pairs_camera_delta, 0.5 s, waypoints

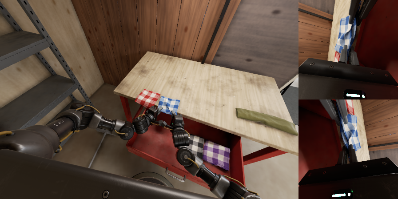R 155 90 745, -1 -53 85, 13 -84 -52, 8. L 78 66 763, 60 -35 71, -13 84 53, 7. Base. Camera 1458, 0 -64 -77

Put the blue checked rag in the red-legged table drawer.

R: position x=+0 y=+4 z=+2 rotation rx=+0.1 ry=-0.1 rz=-0.3 grip=-5 | L: position x=-1 y=+4 z=+2 rotation rx=-0.4 ry=-0.2 rz=+0.0 grip=-5 | base forward=+0 left=+0 turn_left=+0.0
